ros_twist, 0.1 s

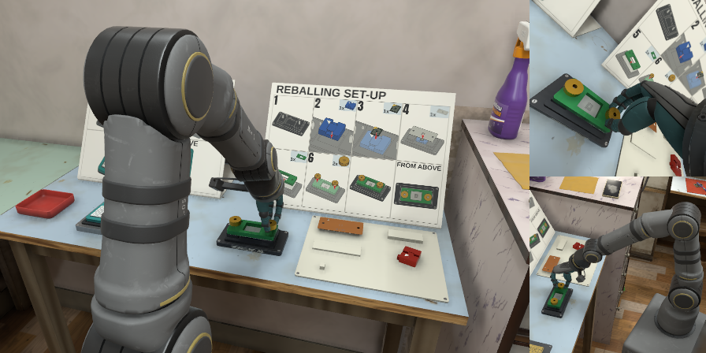R 471 110 47, -1 1 -100, 99 16 -1, 16, tips 12 25 104, 20 53 105, 5 54 105. Base. Camera -111 -244 504, 75 47 -46, 53 -85 -1

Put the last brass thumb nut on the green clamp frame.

twist: {linear: {x: -0.002, y: 0.002, z: -0.011}, angular: {x: 0.00, y: 0.03, z: -1.29}}
gripper: {position: 0.002}
thumb: {thumb_x: 0.000, thumb_y: 0.000, thumb_z: 0.000}
index: {index_x: 0.000, index_y: 0.000, index_z: 0.000}
middle: {middle_x: 0.000, middle_y: 0.000, middle_z: 0.000}
cmd_vel: {linear: {x: 0.000, y: 0.000}, angular: {z: 0.00}}
